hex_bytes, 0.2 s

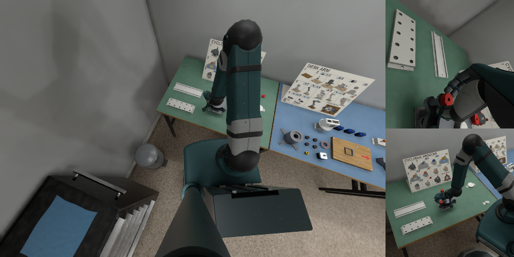R 116 803 524, 22 97 10, -41 0 91, 30, tips 15 24 124, 21 69 125, 4 69 125. Base. Camera 926, 0 93 36, 100 0 0

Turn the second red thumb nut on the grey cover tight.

80080080080E842830C6C7FB8398008017C18018007C27FF800800800
